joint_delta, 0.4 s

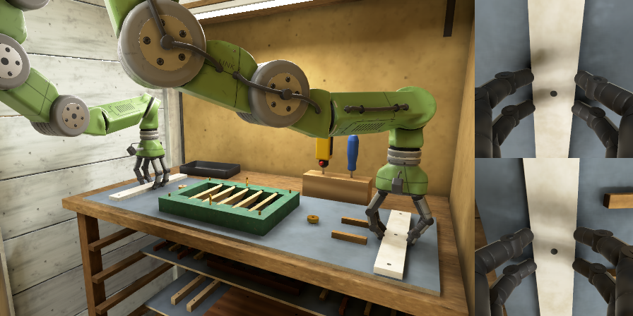R joints 28 14 44 33 145 110 18, 532 -436 26, 0 0 -100, -14 99 0, 38, tips 18 -27 146, 18 27 146, -18 27 146, -18 -27 146. L joints 15 -20 59 59 138 122 41, 453 299 25, 0 0 -100, -15 99 0, 38, tips 18 27 146, 18 -27 146, -18 -27 146, -18 27 146. Torso joints 748. Base. Camera -146 -565 310, 76 62 -20, 63 -77 -1

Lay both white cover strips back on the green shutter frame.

R498465597510443606435485t500517494i500475491m500475491r500524491 L498478570505448584450485t500482494i500525491m500524491r500476492 B500500500
